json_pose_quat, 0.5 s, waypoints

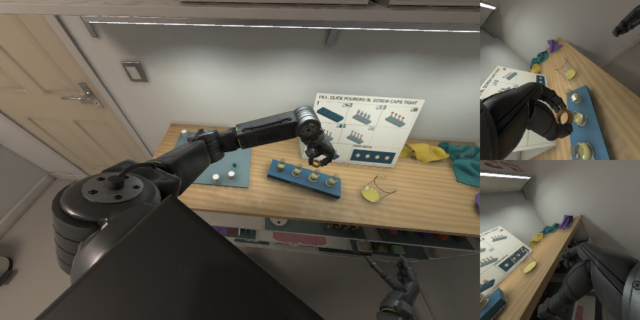R 412 -272 919, 77 54 -34, 57 -82 -1, 81, tips 13 -10 103, 18 89 104, 4 90 105, -11 90 102, -24 88 86. L 559 22 1008, -1 0 -100, -61 79 0, 26, tips 13 -19 104, 20 -57 105, 5 -59 105, -9 -36 47, -18 -35 42. Base. Head 36 52. Camera 113 43 1474, 50 36 -79, 59 -81 0
{"right": {"position": [0.412, -0.272, 0.919], "rotation": [0.174, -0.781, -0.243, -0.548], "gripper": 0.081, "thumb": [0.013, -0.010, 0.103], "index": [0.018, 0.089, 0.104], "middle": [0.004, 0.090, 0.105], "ring": [-0.011, 0.090, 0.102], "little": [-0.024, 0.088, 0.086]}, "left": {"position": [0.559, 0.022, 1.008], "rotation": [0.003, 0.322, -0.947, 0.000], "gripper": 0.026, "thumb": [0.013, -0.019, 0.104], "index": [0.020, -0.057, 0.105], "middle": [0.005, -0.059, 0.105], "ring": [-0.009, -0.036, 0.047], "little": [-0.018, -0.035, 0.042]}, "base": [0.000, 0.000, 0.000], "head": [0.626, 0.910]}

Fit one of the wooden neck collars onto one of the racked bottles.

{"right": {"thumb": [0.012, -0.011, 0.103]}, "left": {"position": [0.600, -0.069, 0.978], "rotation": [0.001, 0.325, -0.946, 0.003], "gripper": 0.012, "thumb": [0.014, -0.032, 0.102], "index": [0.019, -0.051, 0.104], "middle": [0.005, -0.053, 0.103], "ring": [-0.009, -0.036, 0.046], "little": [-0.018, -0.034, 0.043]}, "base": [0.001, -0.001, 0.000], "head": [0.616, 0.909]}
